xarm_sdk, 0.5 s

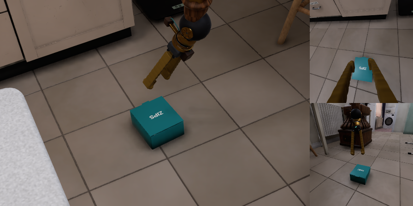R 842 494 247, 44 26 -86, 32 -94 -12, 60. Camera -432 981 1416, 68 -25 -69, -42 -90 -9
arm.set_servo_cartesian([841.6, 494.3, 246.9, -171.8, -29.7, 14.8])
arm.set_gripper_position(362)

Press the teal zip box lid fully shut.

arm.set_servo_cartesian([840.3, 494.3, 250.5, -172.0, -29.3, 15.0])
arm.set_gripper_position(484)
